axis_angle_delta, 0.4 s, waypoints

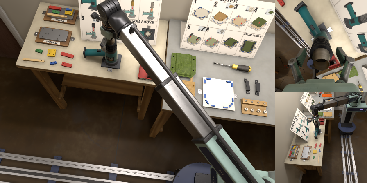R 703 -609 965, 2 -1 -100, -50 -86 0, 85. Base. Camera 566 11 1860, -2 -40 -92, -99 -12 7

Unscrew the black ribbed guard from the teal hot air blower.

position: -1.5 1.4 9.6; rotation: -0.59 -0.80 0.10 12.8
base: 0.0 0.0 0.0
